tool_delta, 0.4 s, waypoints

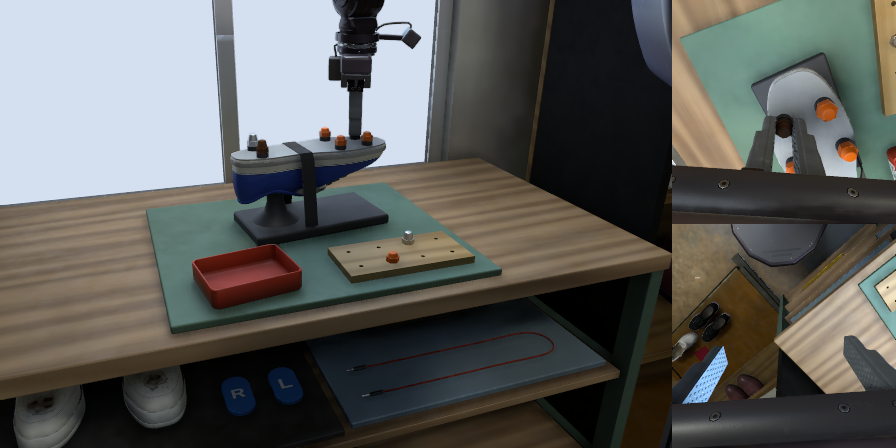R 445 27 717, 0 100 0, -96 0 28, 110. L 35 242 999, 0 100 -1, -5 -1 -100, 15. Base. Camera 406, 0 39 92, 100 -1 0

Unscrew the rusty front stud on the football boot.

R500500500500500500500 L499500499501500438485 B500500500
